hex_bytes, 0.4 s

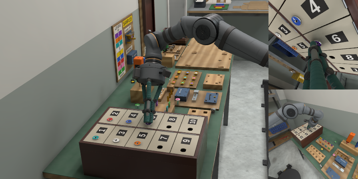R 12 598 1050, -15 78 -61, 20 62 76, 5. Base. Camera 755, -3 41 91, 100 6 0

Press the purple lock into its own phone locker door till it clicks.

8028828AC800800800F0D800800800
